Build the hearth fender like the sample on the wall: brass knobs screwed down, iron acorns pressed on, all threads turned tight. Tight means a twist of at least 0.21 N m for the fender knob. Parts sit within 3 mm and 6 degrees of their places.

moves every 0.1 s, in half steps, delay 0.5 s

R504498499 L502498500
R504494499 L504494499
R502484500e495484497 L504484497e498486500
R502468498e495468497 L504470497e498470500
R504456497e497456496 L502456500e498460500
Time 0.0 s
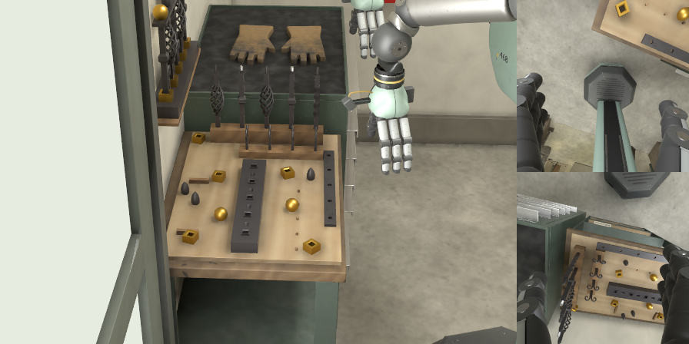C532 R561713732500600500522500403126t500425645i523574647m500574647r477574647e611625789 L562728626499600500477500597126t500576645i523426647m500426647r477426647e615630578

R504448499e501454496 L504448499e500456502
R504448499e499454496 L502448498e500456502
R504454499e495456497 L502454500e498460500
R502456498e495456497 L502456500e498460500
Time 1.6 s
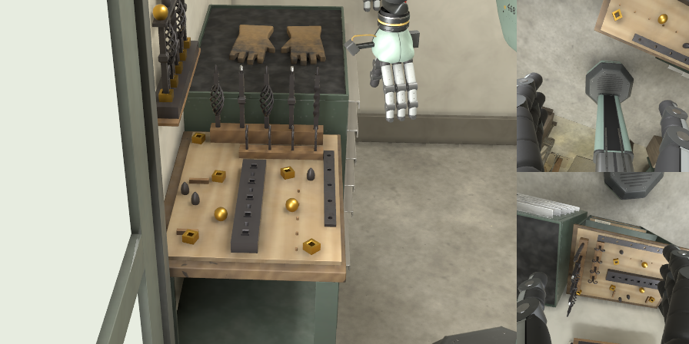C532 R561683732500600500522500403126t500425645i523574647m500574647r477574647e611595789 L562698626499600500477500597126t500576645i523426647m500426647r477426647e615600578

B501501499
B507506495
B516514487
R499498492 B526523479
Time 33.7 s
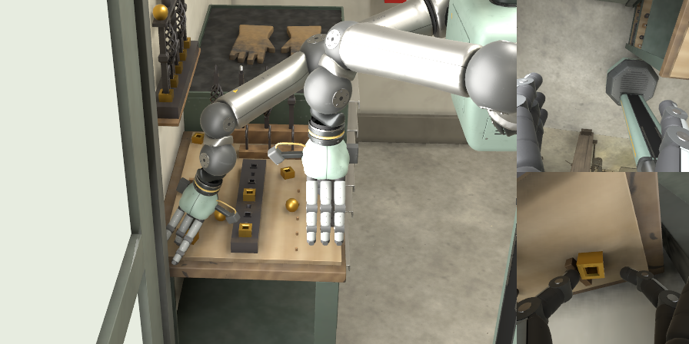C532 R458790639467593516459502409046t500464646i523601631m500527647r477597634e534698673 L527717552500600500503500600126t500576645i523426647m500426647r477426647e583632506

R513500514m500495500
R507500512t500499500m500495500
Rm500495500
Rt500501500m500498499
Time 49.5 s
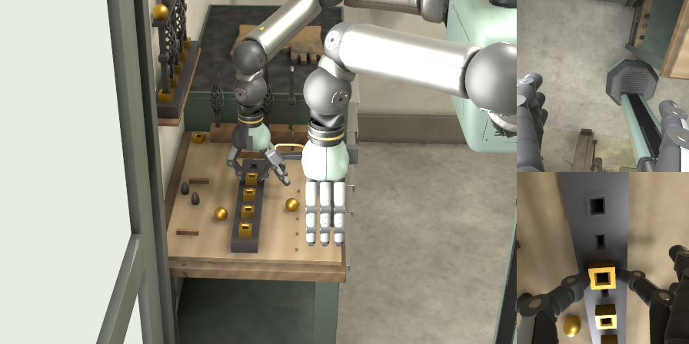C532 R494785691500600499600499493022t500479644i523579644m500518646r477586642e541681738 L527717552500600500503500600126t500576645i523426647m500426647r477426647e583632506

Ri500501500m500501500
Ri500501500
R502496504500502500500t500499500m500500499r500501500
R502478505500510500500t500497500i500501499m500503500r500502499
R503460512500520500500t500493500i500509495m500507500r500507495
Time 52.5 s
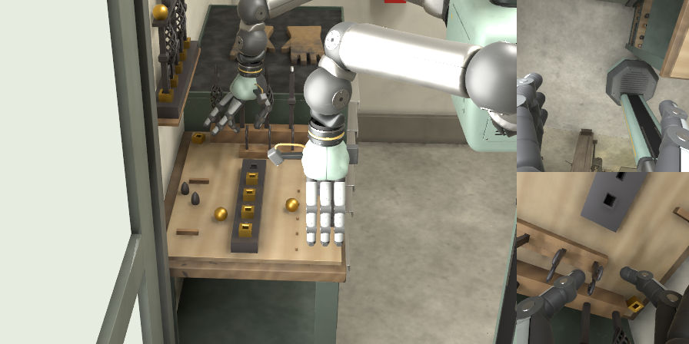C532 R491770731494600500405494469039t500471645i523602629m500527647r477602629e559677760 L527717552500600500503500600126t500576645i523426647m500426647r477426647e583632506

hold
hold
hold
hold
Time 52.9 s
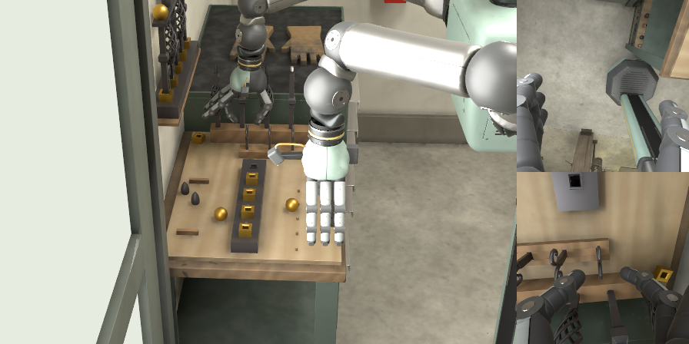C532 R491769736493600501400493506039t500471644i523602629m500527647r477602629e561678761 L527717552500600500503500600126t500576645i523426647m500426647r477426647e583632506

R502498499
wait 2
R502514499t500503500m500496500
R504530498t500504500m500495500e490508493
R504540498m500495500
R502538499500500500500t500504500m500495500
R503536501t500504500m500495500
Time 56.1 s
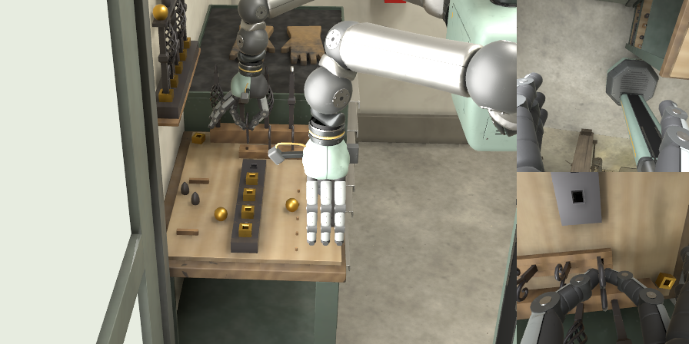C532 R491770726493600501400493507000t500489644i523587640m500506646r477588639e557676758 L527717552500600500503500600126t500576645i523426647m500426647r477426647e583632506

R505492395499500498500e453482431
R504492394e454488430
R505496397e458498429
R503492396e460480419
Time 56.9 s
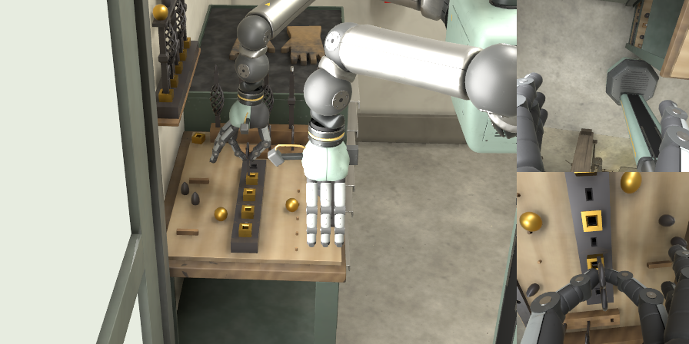C532 R491767683494600501400494507000t500489644i523579645m500506646r477577645e540670738 L527717552500600500503500600126t500576645i523426647m500426647r477426647e583632506

R502510449
R502510480
R503502497
hold
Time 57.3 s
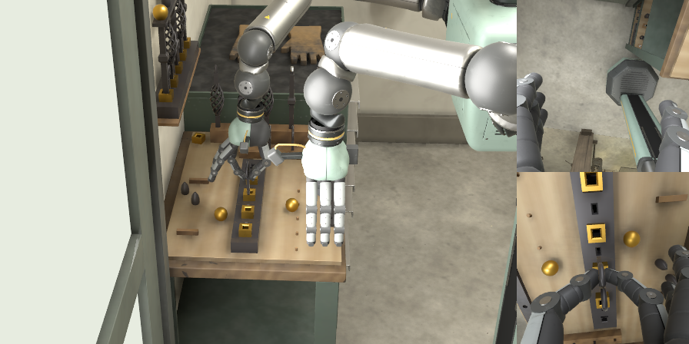C532 R491767660494600501400494506000t500489644i523579645m500506646r477577645e533668720 L527718552500600500503500600126t500576645i523426647m500426647r477426647e583631506

hold
hold
hold
R501498502
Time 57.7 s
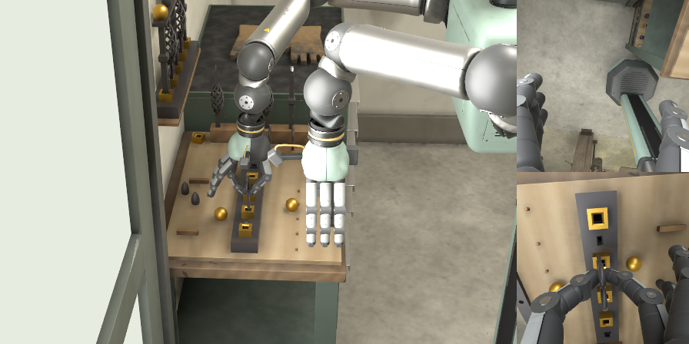C532 R491769650494600501400494507000t500489644i523579645m500506646r477577645e530670710 L527717551500600500503500600126t500576645i523426647m500426647r477426647e583632506

hold
R502498504
hold
hold
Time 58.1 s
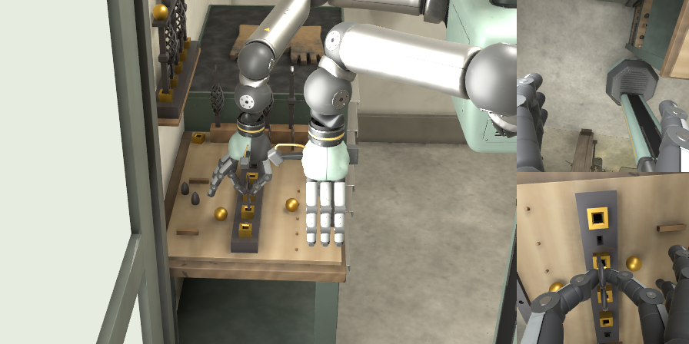C532 R492769650494600500400494507000t500489644i523579645m500506646r477577645e530670710 L527717552500600500503500600126t500576645i523426647m500426647r477426647e583632506

hold
R501512487502502504500
R500524474501502506500
R500528474
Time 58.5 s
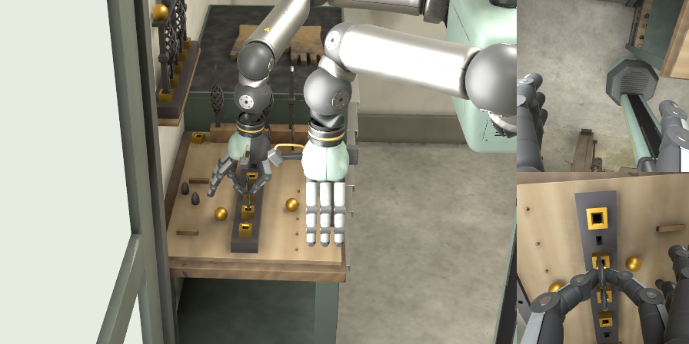C532 R491769651494600500400494507000t500489644i523579645m500506646r477577645e530670710 L527717552500600500503500600126t500576645i523426647m500426647r477426647e583632506

R500524485499500503500
R500524496
R503524501
R503530501
R503530501
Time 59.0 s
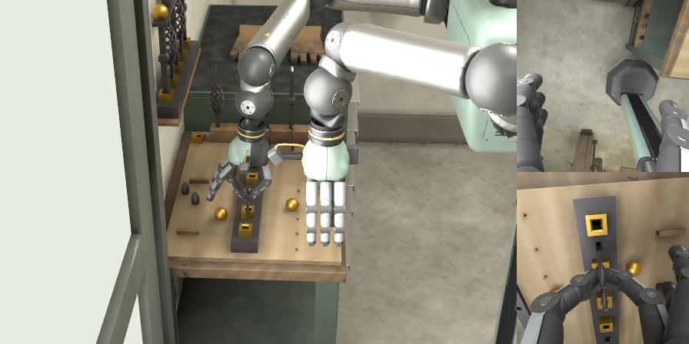C532 R491771648492600501401492507000t500489644i523579645m500506646r477577645e529672707 L527717552500600500503500600126t500576645i523426647m500426647r477426647e583632506

R503520501
hold
hold
R502500504
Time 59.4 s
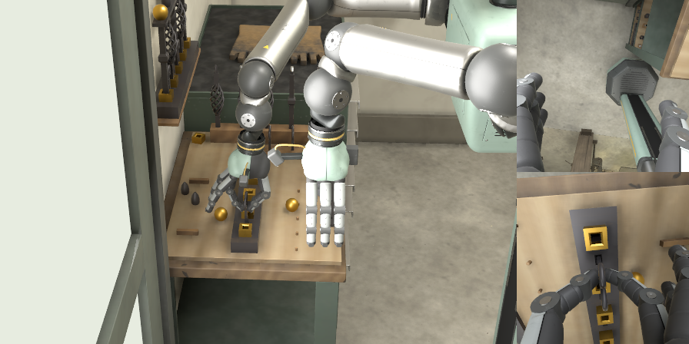C532 R491778645491600501401491507000t500489644i523579645m500506646r477577645e529677704 L527717552500600500503500600126t500576645i523426647m500426647r477426647e583632506

Rt500515493i500499500m500477487
Rt500505498m500492496
R503498501t500499500i500501500m500500501
Ri500501500m500500499
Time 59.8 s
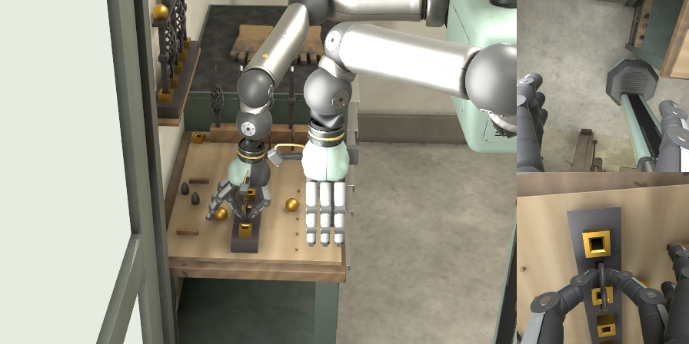C532 R491781645491600501401491507000t500489644i523579645m500506646r477577645e529678704 L527717552500600500503500600126t500576645i523426647m500426647r477426647e583632506

Rt500499500m500500499
Rt500499500m500500499
R502496504t500497500i500501499m500502500r500502499
R502486504t500492500i500509495m500509500r500510495e499488498
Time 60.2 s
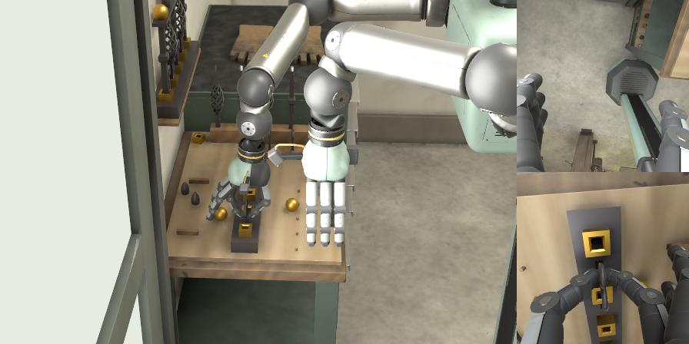C532 R491781645491600501401491507001t500488644i523578645m500507647r477577645e529678704 L527717552500600500503500600126t500576645i523426647m500426647r477426647e583632506

R503474501t500489500i500514492m500512500r500516491e499482498
R503470501t500491500i500514492r500514492e497482499
R503472503t500496500i500513491r500511493
R504472505i500510492r500508494
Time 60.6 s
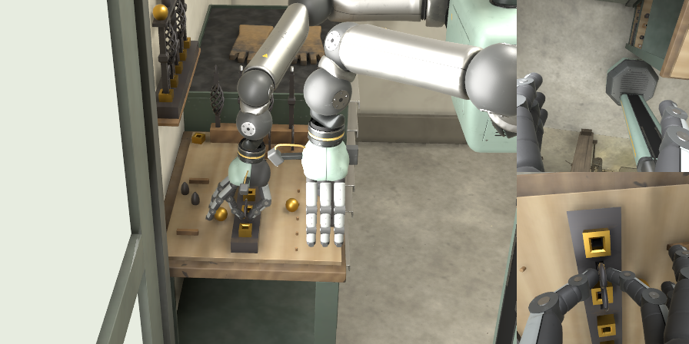C532 R491782645491600501401491507004t500487645i523579645m500509646r477577645e529678704 L527717552500600500503500600126t500576645i523426647m500426647r477426647e583632506

R503472507t500501500i500507494r500507494
R504474514r500506495
R506478519i500502498r500503498
R508486527r500503498
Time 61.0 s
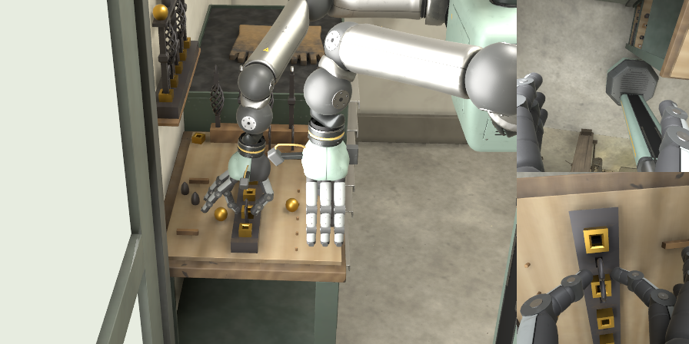C532 R491777645491600501401491507023t500478645i523591638m500519646r477591638e529675704 L527717552500600500503500600126t500576645i523426647m500426647r477426647e583632506

R507490532i500501499
R509494535
R510494537
R508496544
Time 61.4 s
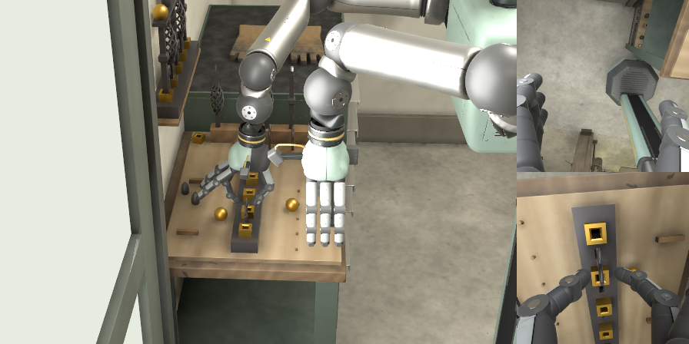C532 R491772647491600501401491507026t500477645i523601630m500521647r477600631e529672706 L527717552500600500503500600126t500576645i523426647m500426647r477426647e583632506

R511496556e514490546
R514496577
R517496595499500498500
R519498603
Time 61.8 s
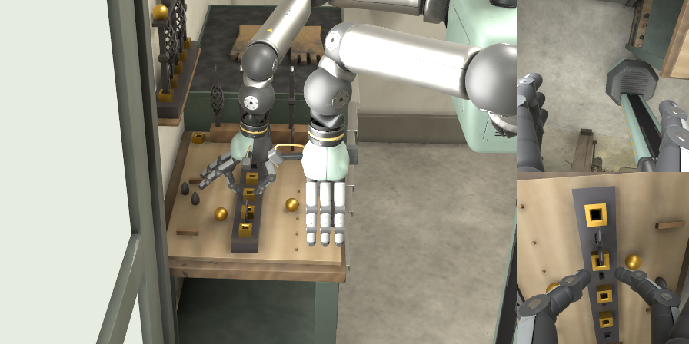C532 R492770654491600501401491507026t500477645i523602629m500521647r477603629e531671715 L527717552500600500503500600126t500576645i523426647m500426647r477426647e583632506

R520498605e542496580
R520498605e545492574
R517498604e547494569
R518498606e554498568
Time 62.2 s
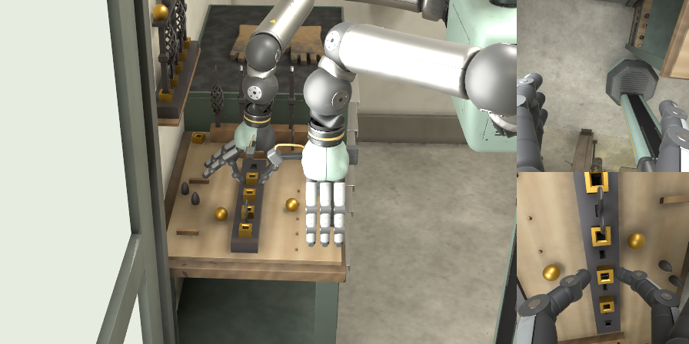C532 R494769665491600501401491507026t500477645i523602629m500521647r477603629e534669724 L527717551500600500503500600126t500576645i523426647m500426647r477426647e583632506

R519498603501500497500e553496562
R520500605
R516498602
R519500603
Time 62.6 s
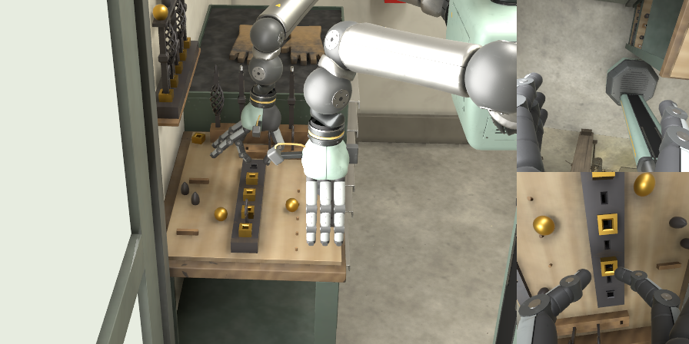C532 R498769687491600500401491507026t500477645i523602629m500521647r477603629e543668742 L527717552500600500503500600126t500576645i523426647m500426647r477426647e582631505

R516498596
R513498579e541498530
R510498557
R507498530
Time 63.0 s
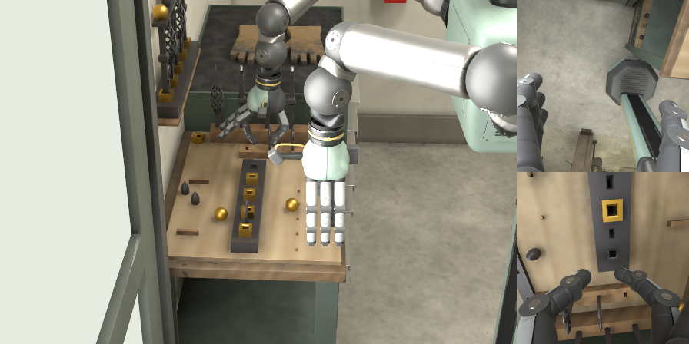C532 R502768710493600501401493507026t500477645i523602629m500521647r477603629e556667756 L527717552500600500503500600126t500576645i523426647m500426647r477426647e583632506

hold
R502498499
hold
hold
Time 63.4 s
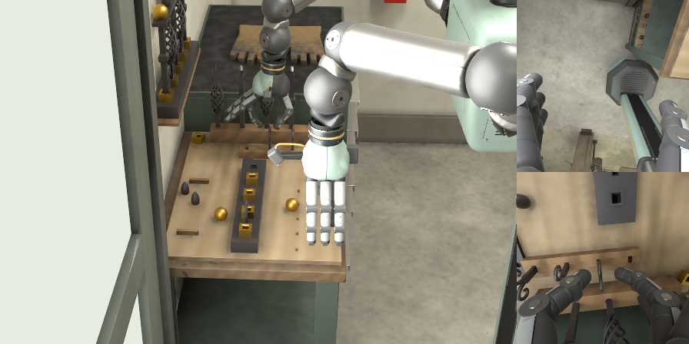C532 R505769732493600501401493507026t500477645i523602629m500521647r477603629e569668767 L527717552500600500503500600126t500576645i523426647m500426647r477426647e583632506

hold
hold
R501498497
hold
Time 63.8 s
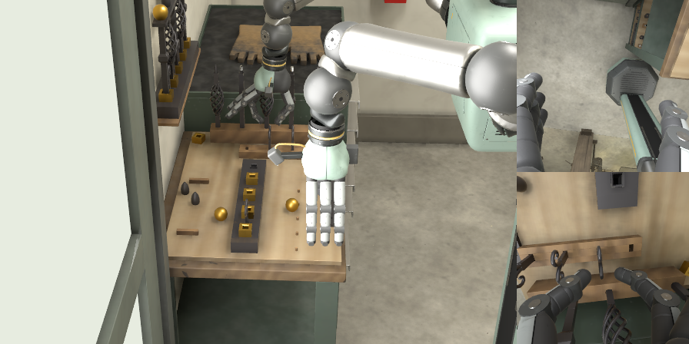C532 R506769735493600501401493507026t500477645i523602629m500521647r477603629e570668767 L527717552500600500503500600126t500576645i523426647m500426647r477426647e582632506

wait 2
R504514500t500503500m500497500
R503530503499498498500t500504500m500495500
R503540503t500504500m500495500
R503544503498500501500t500504500m500495500
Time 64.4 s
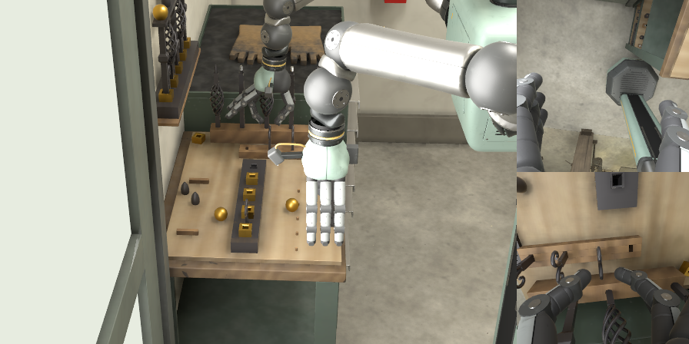C532 R506769734493600501401493507026t500477645i523602629m500521647r477603629e570668767 L527717552500600500503500600126t500576645i523426647m500426647r477426647e583632506

R503538503t500504500m500495500
R503530501t500504500m500495500
R502520499t500504500m500495500
R502512499t500504500m500495500
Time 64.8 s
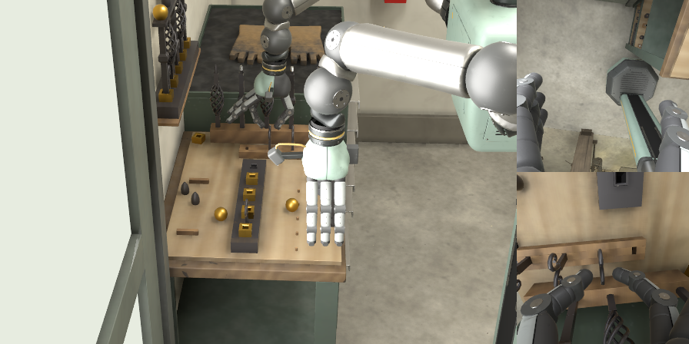C532 R506773735494600501400494507020t500480645i523602629m500518647r477603629e569670767 L527717552500600500503500600126t500576645i523426647m500426647r477426647e583632506

Rt500504500m500495500
Rt500504500m500495500
Rt500500501m500499499
Rt500507497i500498502m500488494r500497502
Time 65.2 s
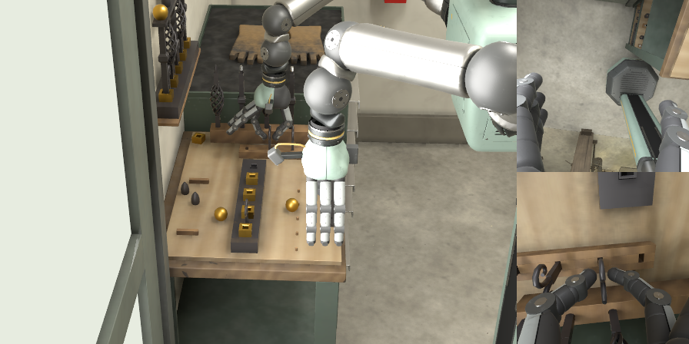C532 R506781735494600500400494507010t500484645i523602629m500512647r477603629e568673766 L527717552500600500503500600126t500576645i523426647m500426647r477426647e583632506

Rt500514493i500495504m500477487r500494505
R502494499t500520489i500494505m500471482r500494505
R503478501i500494505r500494505
R502458499t500519490i500494505m500472483r500494505e502480499
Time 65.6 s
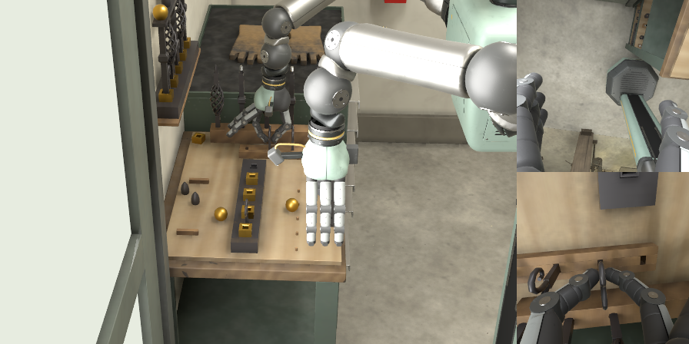C532 R506782735494600500400494507003t500487645i523602629m500508647r477603629e567674766 L527717552500600500503500600126t500576645i523426647m500426647r477426647e583632506

R503448497i500493505r500493505e502476499
R501450488i500493504r500493504e499480498
R497466464i500493504r500493504e481486486
R490480437i500493504r500493504
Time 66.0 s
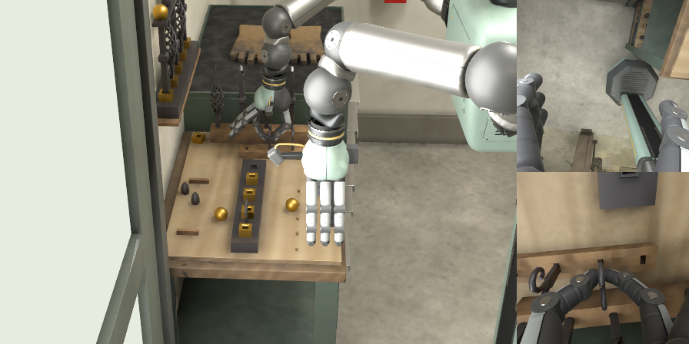C532 R506780735494600500400494507000t500489644i523597634m500506646r477596634e568674766 L527717552500600500503500600126t500576645i523426647m500426647r477426647e583632506

R487488414i500493504r500493504
R484488402i500493504r500493504
R483488401502498499500i500494503r500494503
R485488400e435490437
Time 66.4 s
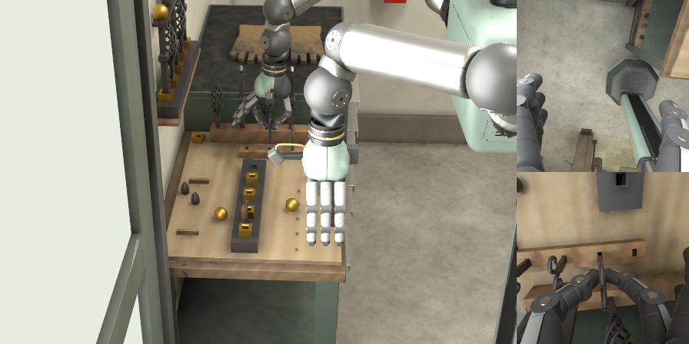C532 R506771733493600500400493507000t500489644i523589639m500506646r477589639e569670767 L527717552500600500503500600126t500576645i523426647m500426647r477426647e583632506

R485488402
R484488402
R484492402
R484494402e449498424
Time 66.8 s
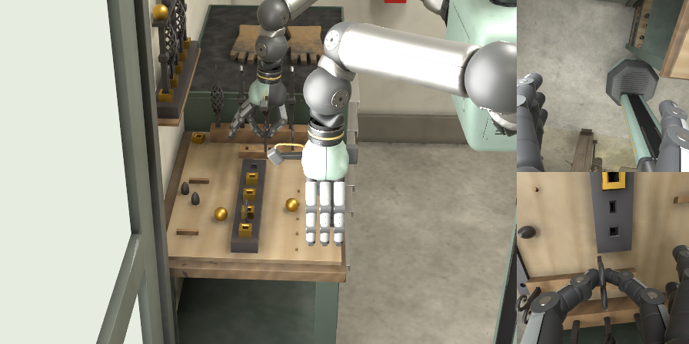C532 R502769714493600500400493507000t500489644i523581644m500506646r477581644e560668760 L526717552500600500503500600126t500576645i523426647m500426647r477426647e582631506

R484494404
R485494411
R488502429
R495510454
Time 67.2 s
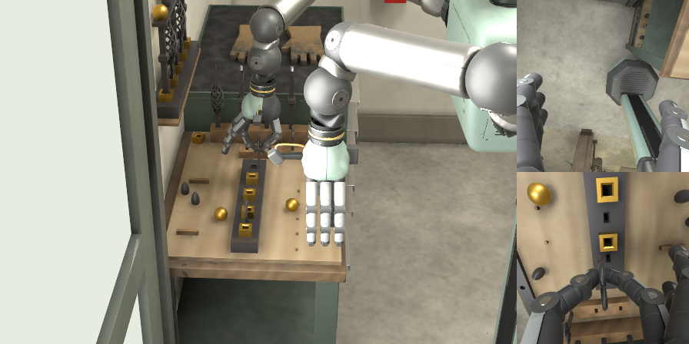C532 R497767690494600501400494506000t500489644i523579645m500506646r477578645e544667743 L527717552500600500503500600126t500576645i523426647m500426647r477426647e583632506

R499508478
R500502496498500501500
hold
hold
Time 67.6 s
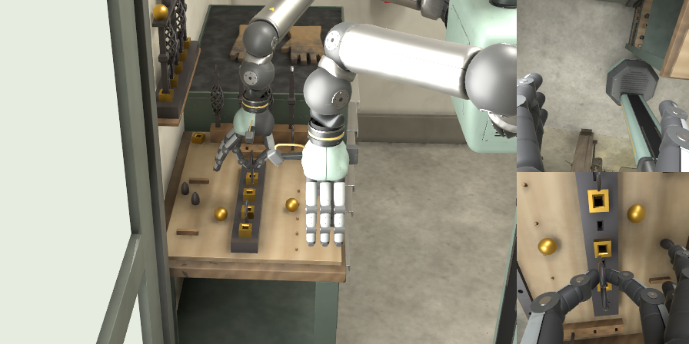C532 R493767671494600501400494506000t500489644i523579645m500506646r477578645e535668727 L527717551500600500503500600126t500576645i523426647m500426647r477426647e583632506

hold
hold
R502498504
hold
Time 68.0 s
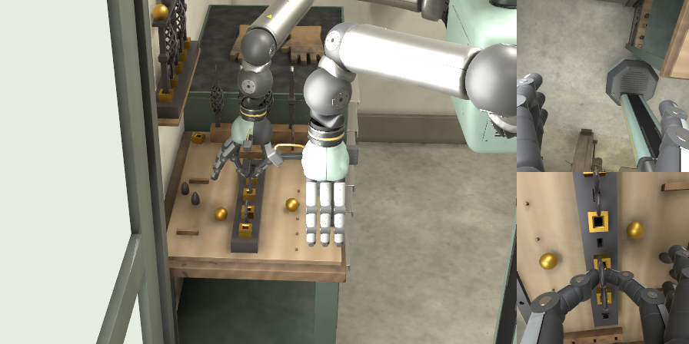C532 R493768668494600500400494506000t500489644i523579645m500506646r477578645e534669725 L527717552500600500503500600126t500576645i523426647m500426647r477426647e583632506

hold
R503498503
hold
hold
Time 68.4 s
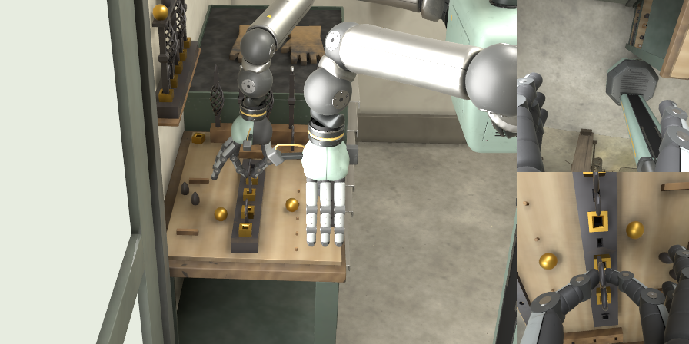C532 R493768668494600500400494506000t500489644i523579645m500506646r477578645e534669725 L527717552500600500503500600126t500576645i523426647m500426647r477426647e583632506

R500514489503502501500
R499530477503502503500
R499532478
R499524487503500501500e490510478
R501522497e494506481
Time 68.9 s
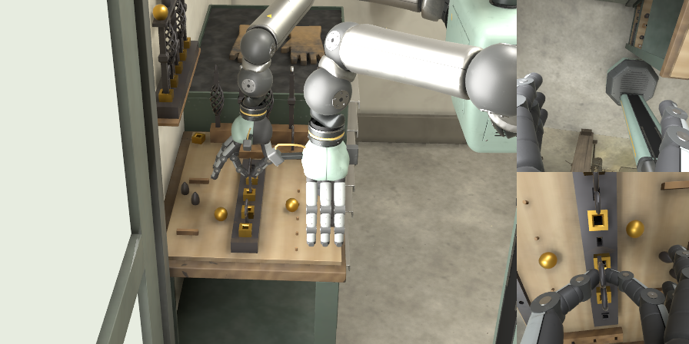C532 R493768668494600500400494506000t500489644i523579645m500506646r477578645e535669725 L527717552500600500503500600126t500576645i523426647m500426647r477426647e583632506

R503524501
R503530503
R503530501
R503520501
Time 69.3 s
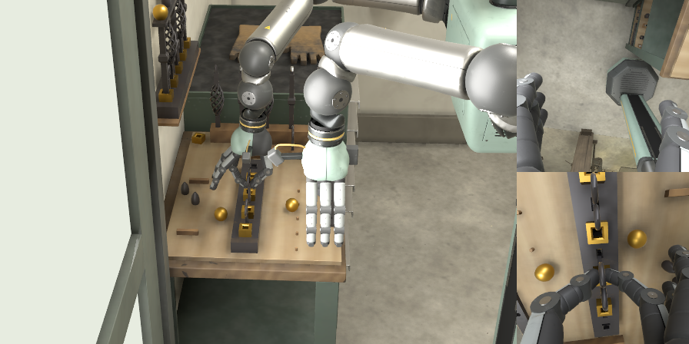C532 R492774664493600502401493507000t500489644i523579645m500506646r477578645e533672721 L527717551500600500503500600126t500576645i523426647m500426647r477426647e583632506

hold
hold
Rt500515493m500478489
Rt500505498m500492497
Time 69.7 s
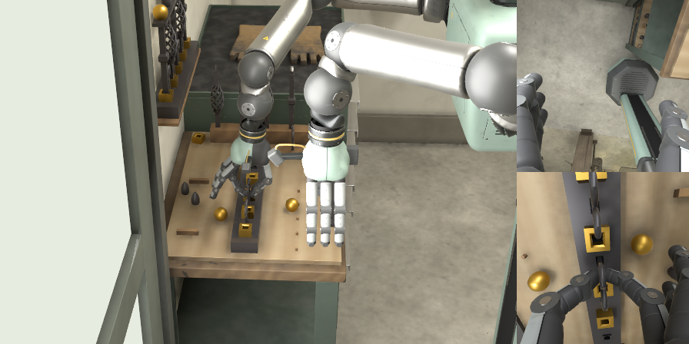C532 R492781664493600503401492507000t500489644i523579645m500506646r477578645e532676718 L527717552500600500503500600126t500576645i523426647m500426647r477426647e583631505

R501498502t500499500m500499500
Rm500500499
R503498501t500499500m500500499
R503496503m500501499
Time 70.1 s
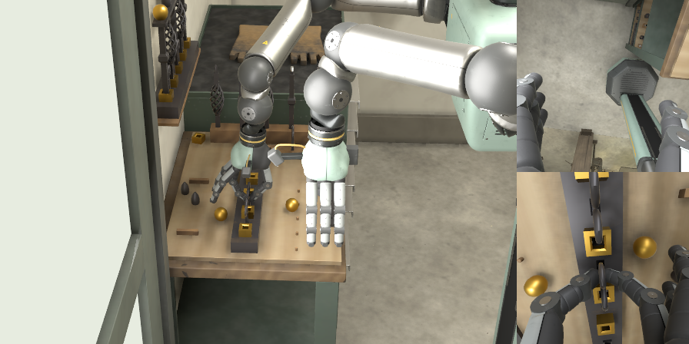C532 R492782664492600503401492507000t500489644i523579645m500507646r477578645e532676718 L527717552500600500503500600126t500576645i523426647m500426647r477426647e583631505

R503486503t500497500m500502500
R503476501t500493500i500508496m500509500r500508496
R503470501t500489500i500514492m500512500r500514492
R503470501t500492500i500514492r500516490
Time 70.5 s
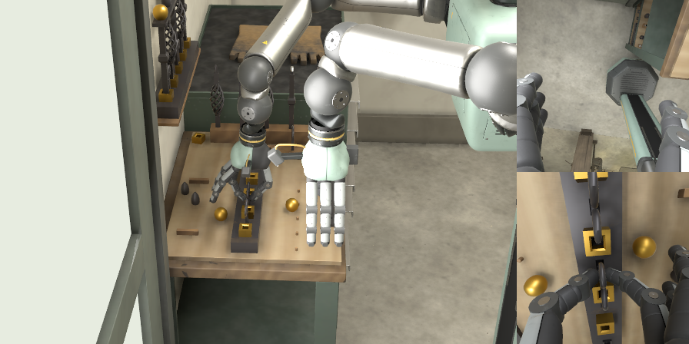C532 R492781664493600503401492507003t500487644i523579645m500508646r477578645e532676718 L527717552500600500503500600126t500576645i523426647m500426647r477426647e583631505

R503470503t500496500i500513491r500513491
R503472507i500511492r500510492
R506474513i500508493m500500501r500507494
R509478520i500505496r500505496
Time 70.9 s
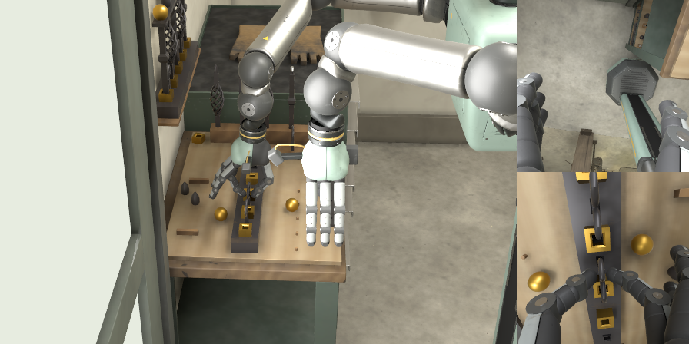C532 R492778664492600503401492507013t500483644i523583643m500513646r477582643e532675718 L527717552500600500503500600126t500576645i523426647m500426647r477426647e583631505

R512486527r500502499
R514490531i500503497r500501499
R514494533i500502498r500501499e511488526
R514494533r500501499e512490527
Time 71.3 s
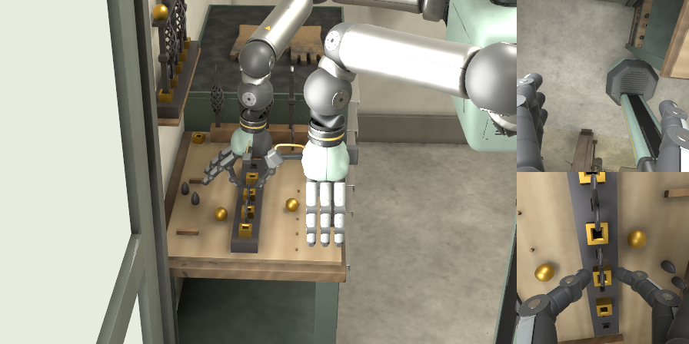C532 R492772665492600503401492507026t500477645i523601631m500521646r477599632e533671721 L527717552500600500503500600126t500576645i523426647m500426647r477426647e583631505

R514496533i500503497
R517496538i500503497
R523498553
R529496570497500499500
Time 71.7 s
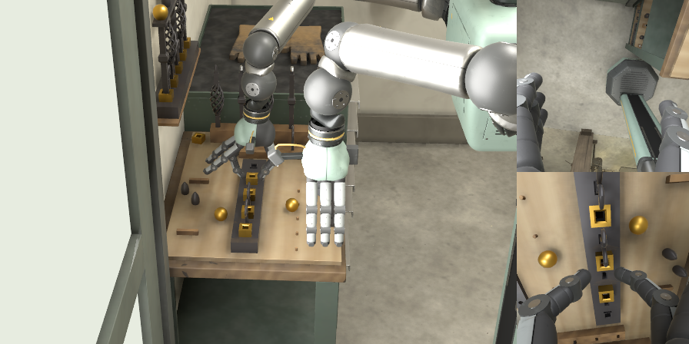C532 R495769671492600503401492507026t500477645i523601631m500521647r477601630e535669727 L527717552500600500503500600126t500576645i523426647m500426647r477426647e583632506

R536498587
R541500598e555494576
R544500601
R543498599
